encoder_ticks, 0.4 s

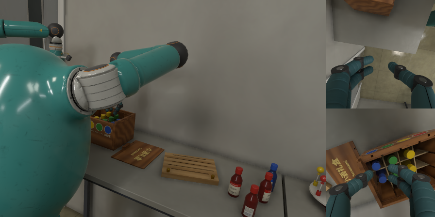R joints 111 42 -89 104 103 -70 9, 412 0 184, 3 9 -100, 28 96 10, 28, tips 0 -23 146, 12 22 147, -12 22 147. L joints 92 92 -66 114 -72 94 -129, 393 331 270, 0 -1 -100, -99 -12 0, 28, tips 0 23 145, 12 -22 147, -12 -22 146. Torso joints 477. Base. Camera -456 -618 541, 88 37 -29, 42 -90 12
3309,2525,1031,3233,3216,1246,2150,28,0,-23,146,12,22,147,-12,22,147,3090,3090,1295,3342,1227,3112,585,28,0,23,145,12,-22,147,-12,-22,146,477,0,0,2048

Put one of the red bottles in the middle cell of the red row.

3279,2725,1015,3364,3202,1249,2099,28,0,-23,146,12,22,147,-12,22,147,3091,3091,1296,3343,1227,3113,586,28,0,23,145,12,-21,147,-12,-21,146,477,0,0,2048
